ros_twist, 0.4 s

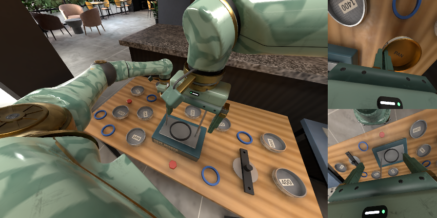R 344 113 333, 0 0 -100, -17 99 0, 110. L 573 389 92, 0 0 -100, 97 26 0, 4. Base. Camera 160 49 575, 51 43 -74, 64 -77 0

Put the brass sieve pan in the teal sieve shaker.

right_twist: {linear: {x: 0.000, y: 0.000, z: 0.000}, angular: {x: 0.00, y: 0.00, z: 0.00}}
right_gripper: {position: 0.110}
left_twist: {linear: {x: 0.001, y: 0.000, z: 0.000}, angular: {x: 0.00, y: -0.02, z: 0.00}}
left_gripper: {position: 0.000}
cmd_vel: {linear: {x: -0.048, y: 0.037}, angular: {z: 0.335}}
